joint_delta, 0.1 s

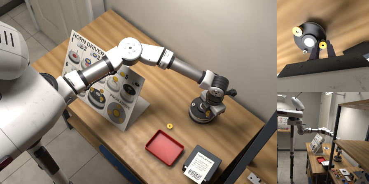R joints 6 98 110 66 74 77 -54, 752 -382 894, 0 1 -100, -26 -97 -1, 24. Torso joints 674. Base. Camera 62 -655 2195, 36 37 -85, 70 -72 -1

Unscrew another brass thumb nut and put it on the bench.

R504513519502484484197497 B500500500
